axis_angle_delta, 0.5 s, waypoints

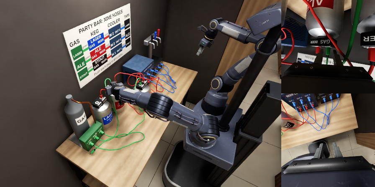R 276 -332 1163, 25 -5 -97, -21 -98 0, 31. L 706 166 1025, 73 -51 -45, 57 82 0, 31. Base. Camera 106 814 1759, 36 -64 -68, -86 -50 1

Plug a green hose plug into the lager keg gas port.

left position: -10.9 11.7 7.8; rotation: 0.93 0.14 -0.35 7.6
base: 0.0 0.0 0.0
